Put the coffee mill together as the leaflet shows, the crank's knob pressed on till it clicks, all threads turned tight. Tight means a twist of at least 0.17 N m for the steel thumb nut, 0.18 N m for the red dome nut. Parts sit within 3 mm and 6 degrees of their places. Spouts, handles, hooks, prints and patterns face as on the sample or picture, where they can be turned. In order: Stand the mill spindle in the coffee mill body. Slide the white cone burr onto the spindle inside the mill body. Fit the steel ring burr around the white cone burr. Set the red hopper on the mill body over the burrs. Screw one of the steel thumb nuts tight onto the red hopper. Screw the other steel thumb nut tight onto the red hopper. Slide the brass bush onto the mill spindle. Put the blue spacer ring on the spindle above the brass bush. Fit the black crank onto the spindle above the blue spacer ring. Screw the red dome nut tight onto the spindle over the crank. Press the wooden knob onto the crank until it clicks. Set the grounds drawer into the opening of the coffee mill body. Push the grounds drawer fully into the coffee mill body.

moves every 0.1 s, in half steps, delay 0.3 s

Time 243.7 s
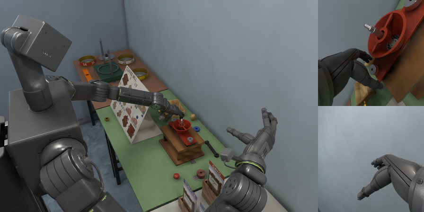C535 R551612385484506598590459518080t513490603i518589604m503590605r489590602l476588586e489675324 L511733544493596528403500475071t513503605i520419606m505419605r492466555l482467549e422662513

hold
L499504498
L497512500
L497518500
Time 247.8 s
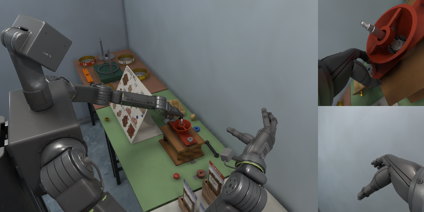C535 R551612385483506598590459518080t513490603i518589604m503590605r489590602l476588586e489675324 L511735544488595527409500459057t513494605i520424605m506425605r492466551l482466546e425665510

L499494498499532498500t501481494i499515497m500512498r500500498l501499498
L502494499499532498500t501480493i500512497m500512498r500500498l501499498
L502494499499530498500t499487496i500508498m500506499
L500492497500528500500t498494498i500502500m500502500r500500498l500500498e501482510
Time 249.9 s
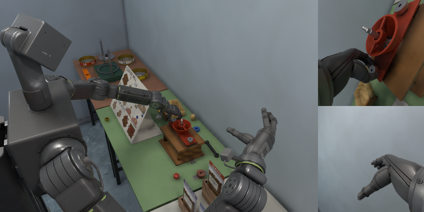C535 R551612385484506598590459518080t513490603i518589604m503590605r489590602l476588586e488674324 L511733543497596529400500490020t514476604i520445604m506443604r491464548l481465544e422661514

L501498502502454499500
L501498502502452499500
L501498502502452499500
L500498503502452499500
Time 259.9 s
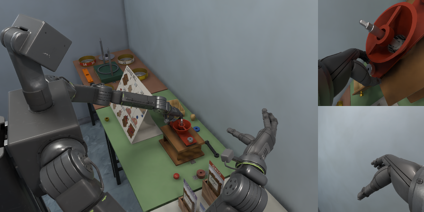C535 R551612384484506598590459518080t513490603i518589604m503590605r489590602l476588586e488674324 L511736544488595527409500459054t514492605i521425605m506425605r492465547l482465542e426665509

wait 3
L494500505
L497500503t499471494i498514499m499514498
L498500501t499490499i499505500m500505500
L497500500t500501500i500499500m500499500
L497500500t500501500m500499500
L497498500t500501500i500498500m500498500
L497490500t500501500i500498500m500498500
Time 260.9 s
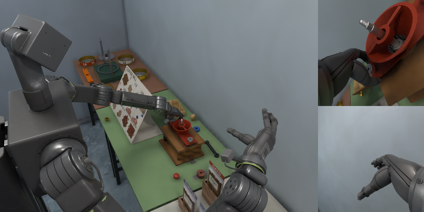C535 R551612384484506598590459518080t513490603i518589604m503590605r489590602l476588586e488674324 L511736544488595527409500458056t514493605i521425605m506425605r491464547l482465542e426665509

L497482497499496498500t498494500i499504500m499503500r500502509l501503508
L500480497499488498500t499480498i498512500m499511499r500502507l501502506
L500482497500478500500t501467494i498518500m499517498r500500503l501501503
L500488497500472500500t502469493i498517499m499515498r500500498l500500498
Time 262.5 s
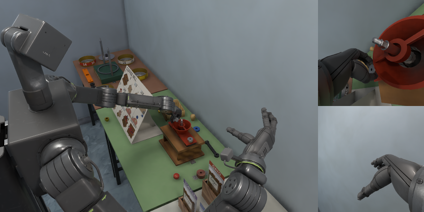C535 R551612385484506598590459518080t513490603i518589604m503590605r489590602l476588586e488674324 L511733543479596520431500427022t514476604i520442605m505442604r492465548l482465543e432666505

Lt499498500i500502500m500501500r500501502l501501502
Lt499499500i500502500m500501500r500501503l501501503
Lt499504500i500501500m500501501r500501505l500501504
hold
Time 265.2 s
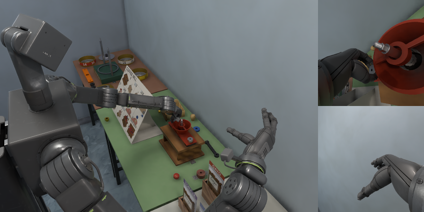C535 R551612385484506598590459518080t513490603i518589604m503590605r489590602l476588586e488674324 L511733543478596520433500426021t513477604i520444605m505443605r492466554l482468549e433666504

L497498500500504500500r500500498l500500498
L496498498500510500500
L496498498500520500500r500500498l500500498e488494513
L496498498500532500500
L496498498500540500500t501484495i499509497m499511496r500500498l500499498
L494498500500544500500t500485496m500510497r500500498
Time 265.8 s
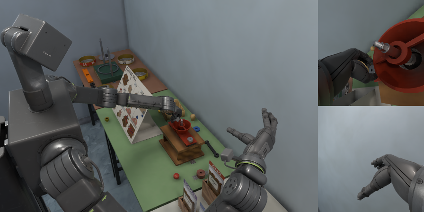C535 R551612385484506598590459518080t513490603i518589604m503590605r489590602l476588586e488674324 L511733543479596520431500428021t513477604i520444605m505443605r492466551l483467546e433666505

L494498500500544500500r500499498
L494498500500544500500t500482494i499510497m500510496l500499499
L494498500500546500500t500479493i498511497m499512495
L494498500500546500500t500477492i498512497m499513495r499499499
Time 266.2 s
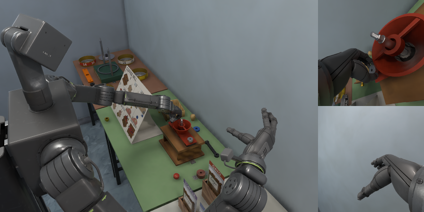C535 R551612385484506598590459518080t513490603i518589604m503590605r489590602l476588586e488674324 L511733543483596524418500443020t514477604i520444605m505443605r492466549l482467544e429665508

L494498500502546499500l500499500
L494500500499546498500i499512496
L496500501499546498500r500499499
L496500501500546500500
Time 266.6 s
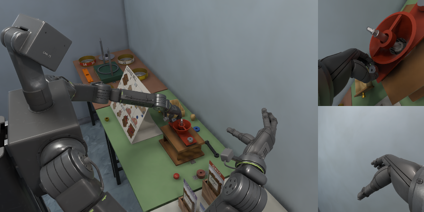C535 R551612384484506598590459518080t513490603i518589604m503590605r489590602l476588586e488674324 L511732543489595528406500465020t515476604i520444605m504444606r492465547l482466543e424664511

L496500501500546500500
L496500501500546500500t497478492
L496500501500542500500
L496500501502536499500t495478492
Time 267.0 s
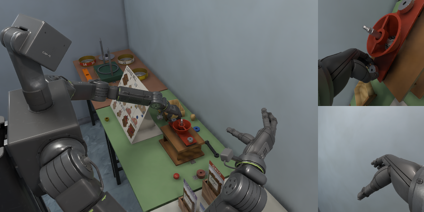C535 R551612385484506598590459518080t513490603i518589604m503590605r489590602l476588586e488674324 L511732543496596529401500488019t516476604i520445605m504444606r491464547l482465543e422662513

L497500500500526497500e505490503
hold
Lt493478492
L500500500500504500500
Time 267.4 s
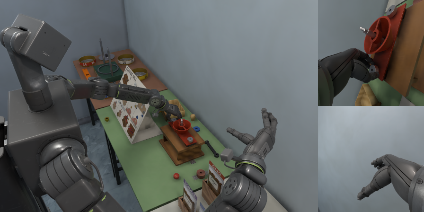C535 R551612384484506598590459518080t513490603i518589604m503590605r489590602l476588586e488674324 L511732543503595530400500510019t517476604i520445605m504445606r491464547l482465543e421660515

hold
hold
Lt492478491m501511495
hold
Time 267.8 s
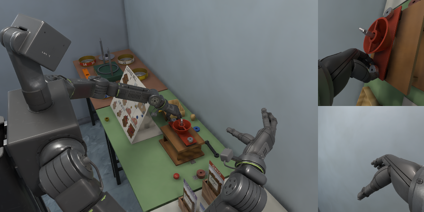C535 R551612384484506598590459518080t513490603i518589604m503590605r489590602l476588586e488674324 L511732543504596529401500514019t517476604i520445605m504445606r491464547l482465543e422659515

Lt495489497i499506499m501506498
Lt500499500i500500501m499500500
Lt500501500i500499500m499499500
L497500500t500501500i500499500m499498500
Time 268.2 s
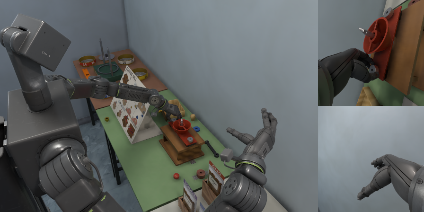C535 R551612384484506598590459518080t513490603i518589604m503590605r489590602l476588586e488674324 L511732544504595529401500514020t517477604i521444605m505445606r491464547l482465543e422659515

Lt499501500i500498499m500498500
Lt499502500i500497500m500497500
Lt497506500i500494500m501494500r500501503l500501502
Lt495507500l501502503
Lt495505500r500502506l500501503
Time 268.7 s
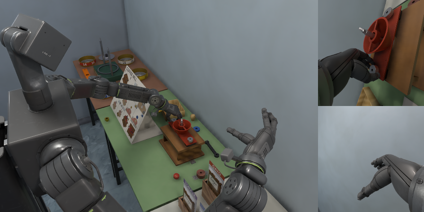C535 R551612385484506598590459518080t513490603i518589604m503590605r489590602l476588586e488674324 L511733544505595529401500515024t518479604i521442605m504442606r491464547l482465543e422659515

Lt497502500i499499500r500500503
Lt499500500r500500503l500500501
Lm501500499r500500502l500500501
Ll500500501
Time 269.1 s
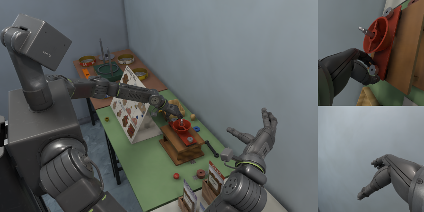C535 R551612385484506598590459518080t513490603i518589604m503590605r489590602l476588586e488674324 L511733544505596529401500515036t513485604i521437605m505437606r492466551l482467546e422659515

Lr500500502l500500501
Ll500500501
Lr500500501l500500501
Lr500501501l500500501
Ll500500501
Ll501501502
L499498496
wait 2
L499496498
hold
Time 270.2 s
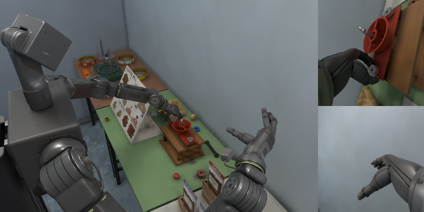C535 R551612385484506598590459518080t513490603i518589604m503590605r489590602l476588586e488674324 L511733544505596529401500515036t513485604i520437605m505437605r492466556l482467550e422659515

hold
L499498498500488500500t500499500i500501500m500501500
L497498497500474500500t500492499i500504499m500503499r500500499
L499498496500462500500t500498500i500502500m500502500r500499500
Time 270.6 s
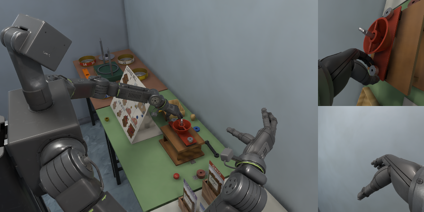C535 R551612385484506598590459518080t513490603i518589604m503590605r489590602l476588586e488674324 L511732543505596529401500515036t513485604i520437605m505437605r492466556l482467550e422659515

L500498497500456500500t500496500i500502500r500499500
L502498499500454500500t501487497i499507499m500506499r500500498l500499498
L502498499502452499500t500498500i500501500m500501500r500501500l500499500
L502498499502452499500t500490498i500505499m500505499r500500499l500500499
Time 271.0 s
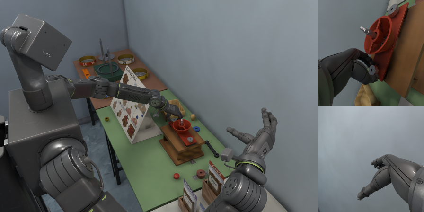C535 R551612385484506598590459518080t513490603i518589604m503590605r489590602l476588586e488674324 L511733543500596529400500502029t513481604i520439605m505439605r492466555l482467550e422659515

L502496499502452499500t500504501i501498501m500499501r500500501l500500501
L502496499502452499500t500504501m500499501
L502498499502452499500i500497501l500500501
L499498498500454500500i500499500
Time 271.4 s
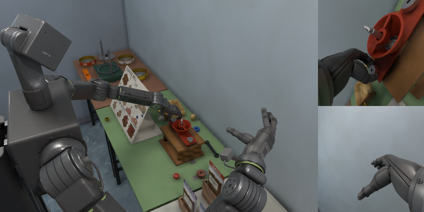C535 R551612385484506598590459518080t513490603i518589604m503590605r489590602l476588586e488674324 L511733543493596529403500477023t512478604i520443605m506442604r492466555l482467549e423661514

L499498498500458500500t501500500
L499498498500470500500t500499500
hold
hold
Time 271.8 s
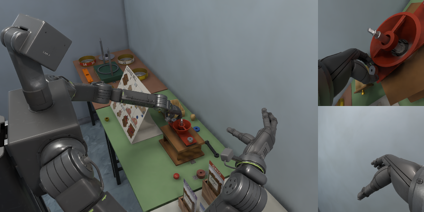C535 R551612385484506598590459518080t513490603i518589604m503590605r489590602l476588586e488674324 L511732543486596526412500453029t512482605i520440606m506440605r492466555l482467550e425664511

L497498500t500497500i500504500m500503500
Lt500494500i500506500m500505500
Lm500506500
Lt500497500i500501500m500500499
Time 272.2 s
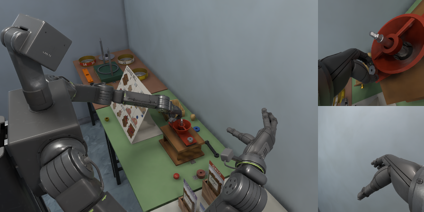C535 R551612385484506598590459518080t513490603i518589604m503590605r489590602l476588586e488674324 L511732543484596524417500445028t512481605i520440606m506440605r492466555l482467550e428664509

Lt501490497i499506498m499506497r500500499l500500499
Lt502479492i498511496m499511495r500500497l500500498
Lt503472488i498515495m499515494l501500498
Lt502474489l501500498
Lm500515494r500500498l501499498
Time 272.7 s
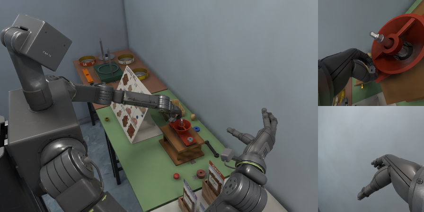C535 R551612385484506598590459518080t513490603i518589604m503590605r489590602l476588586e488674324 L511732543484596525417500445021t513477605i520444606m505442605r492466555l482467550e428664509

L497498500500506500500r500500498
L497498500500514500500r500500498l500500498
L497498500500526500500
L496498501500536500500r500500498l500500498
L494498500502542499500
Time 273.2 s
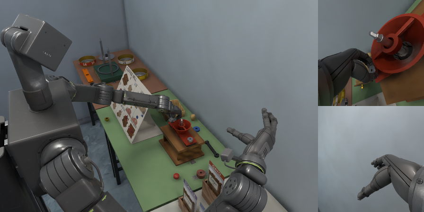C535 R551612385484506598590459518080t513490603i518589604m503590605r489590602l476588586e488674324 L511732543484596525416500446019t514476604i521445605m505443605r492466551l483466546e428664509

L494498500502544499500
L496498498499546498500t497474489i497514495r500499498l500499498
L496500498499546498500
L496500498500546500500t495475490
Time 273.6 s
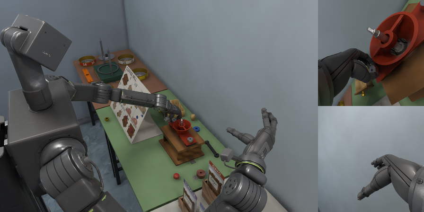C535 R551612385484506598590459518080t513490603i518589604m503590605r489590602l476588586e488674324 L511732543489595528408500462019t517475604i521445605m505443605r492466549l482466545e425664511

L496500498500546500500e497478515
L496500498500546500500t493475490i499515495r499499499
L496498501500546500500
L496500501500540500500t491476490
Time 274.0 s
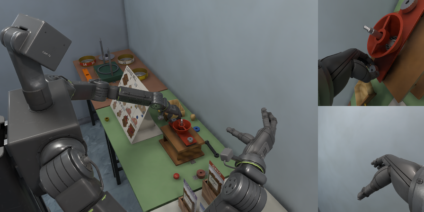C535 R551612385484506598590459518080t513490603i518589604m503590605r489590602l476588586e488674324 L511732543496596529401500488018t518475604i519445605m505444605r492465547l482465543e422661514

L495498504502532499500
L498498504500522497500t490476490i498511496r500499500
L498498504
Lt487477490
